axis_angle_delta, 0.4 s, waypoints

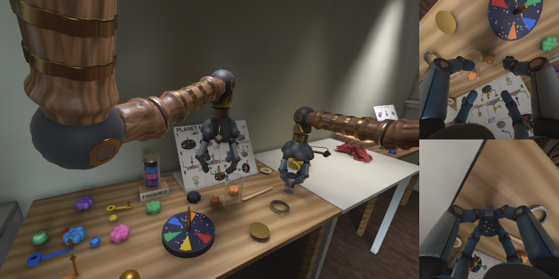R 561 -372 75, 0 0 -100, 0 100 0, 35, tips 0 -26 179, 26 0 178, 0 28 178, -28 0 179. L 554 -2 200, 8 -4 -100, -37 93 -7, 90, tips 0 55 179, 54 0 179, 0 -55 179, -55 0 179. Base. Camera -36 247 516, 89 -32 -33, -33 -94 4

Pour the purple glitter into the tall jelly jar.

right position: 0.1 0.9 4.9; rotation: 0.85 -0.22 0.48 3.1; gripper: 2.0; thumb: 0.0 1.1 -0.5; index: -1.3 0.0 -0.6; middle: -0.1 -1.6 -0.8; ring: 1.6 0.0 -0.8
left position: 0.6 0.2 2.9; rotation: -0.98 0.18 -0.09 15.3; gripper: 6.4; thumb: 0.0 -1.3 0.0; index: -1.3 0.0 0.0; middle: 0.0 1.3 0.0; ring: 1.3 0.0 0.0
base: 0.0 0.0 0.0
